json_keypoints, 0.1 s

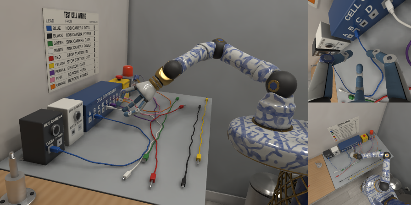R 652 183 90, 66 37 -65, -56 -32 -76, 40, tips 0 -28 146, 24 14 147, -24 14 147. Base. Camera 313 1050 433, 23 -92 -32, -96 -26 7
{"arm": {"points": [572.4, 138.1, 168.1, 669.0, 192.3, 113.1, 635.3, 173.3, 67.6], "thumb": [0.0, -28.0, 146.3], "index": [24.1, 13.7, 146.7], "middle": [-24.2, 13.8, 146.8]}, "base": [0.0, 0.0, 0.000]}

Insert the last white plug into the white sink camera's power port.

{"arm": {"points": [558.3, 179.4, 166.8, 643.9, 248.5, 110.4, 613.4, 224.0, 65.5], "thumb": [0.0, -28.1, 146.3], "index": [23.7, 14.1, 146.6], "middle": [-24.2, 14.0, 146.8]}}
